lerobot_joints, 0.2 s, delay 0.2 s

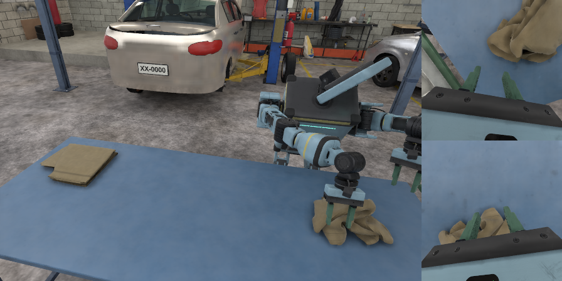R joints 134 -8 -91 33 -98 81 42, 729 5 922, 37 0 -93, 0 -100 0, 52. L joints 146 41 -89 92 96 -95 6, 588 230 1008, 25 0 -97, -69 -70 -18, 49. Torso joints 289. Base. Camera 1402 -312 1588, -84 -16 -51, -20 98 2
{"right_j1.pos": 133.8, "right_j2.pos": -8.3, "right_j3.pos": -90.5, "right_j4.pos": 32.9, "right_j5.pos": -98.0, "right_j6.pos": 80.5, "right_j7.pos": 42.1, "right_grip.pos": 47, "left_j1.pos": 146.4, "left_j2.pos": 41.1, "left_j3.pos": -89.4, "left_j4.pos": 91.5, "left_j5.pos": 95.8, "left_j6.pos": -95.1, "left_j7.pos": 5.5, "left_grip.pos": 44, "t1.pos": 288.6, "forward.pos": 0.0, "left.pos": 0.0, "turn_left.pos": 0.0}

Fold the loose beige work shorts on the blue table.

{"right_j1.pos": 130.1, "right_j2.pos": -9.6, "right_j3.pos": -91.0, "right_j4.pos": 30.2, "right_j5.pos": -97.8, "right_j6.pos": 79.4, "right_j7.pos": 40.9, "right_grip.pos": 50, "left_j1.pos": 146.4, "left_j2.pos": 41.1, "left_j3.pos": -89.4, "left_j4.pos": 91.5, "left_j5.pos": 95.8, "left_j6.pos": -95.1, "left_j7.pos": 5.5, "left_grip.pos": 44, "t1.pos": 288.6, "forward.pos": 0.0, "left.pos": -0.2, "turn_left.pos": 0.0}
